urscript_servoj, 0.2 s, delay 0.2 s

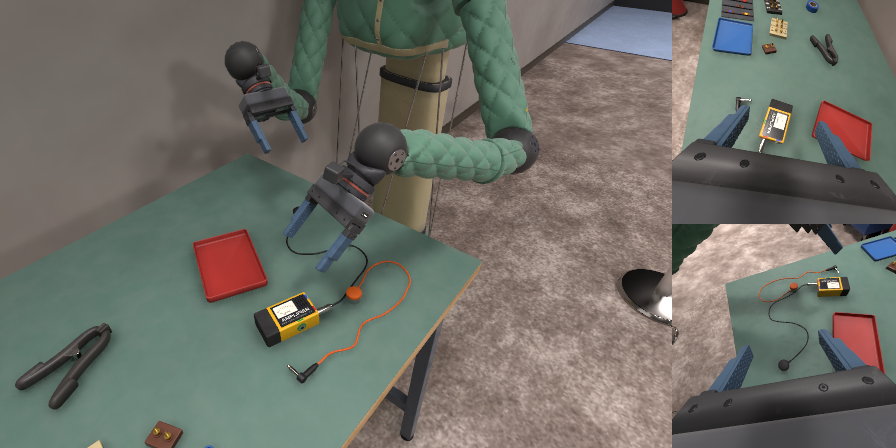R joints 23 -6 -28 106 41 -91 138, 695 211 218, 12 74 -66, 99 -9 8, 92. L joints 21 37 -6 98 -138 67 1, 879 477 182, 71 -16 -69, -18 -98 5, 92. Torso joints 856. Camera 1228 880 662, -56 -54 -63, -69 72 0
servoj([0.4054, -0.1120, -0.4872, 1.8446, 0.7134, -1.5950, 2.4070]) # right
rq_move(42) # right
servoj([0.3579, 0.6447, -0.0973, 1.7125, -2.4044, 1.1638, 0.0186]) # left
rq_move(42) # left
set_torso([0.856])

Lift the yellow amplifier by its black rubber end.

servoj([0.4158, -0.1272, -0.5862, 1.7458, 0.7087, -1.6244, 2.3354]) # right
servoj([0.5259, 0.5834, -0.2562, 1.4414, -2.4140, 1.1814, -0.1060]) # left
